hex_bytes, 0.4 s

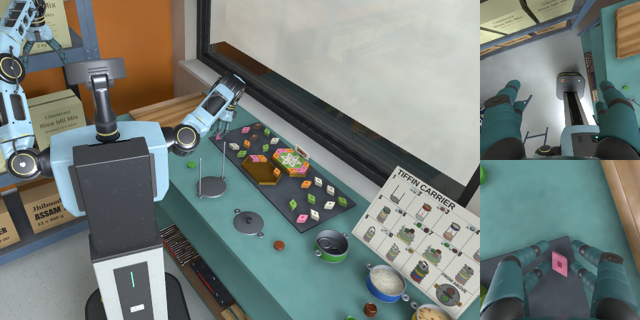R -29 1036 1496, -33 94 -10, -31 0 95, 31, tips 19 -24 131, 19 24 131, -19 24 131, -19 -24 131. L -657 645 1310, 0 100 0, 94 0 35, 112, tips 19 66 131, 19 -66 131, -19 -66 131, -19 66 131. Base. Camera 1083, 5 62 78, 100 -8 0

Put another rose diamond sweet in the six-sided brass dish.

7EE7F7840800800800DA780086A7F38007987F28007987F38008567F3800800800800800800000800800800800800800800800800800800800800800800
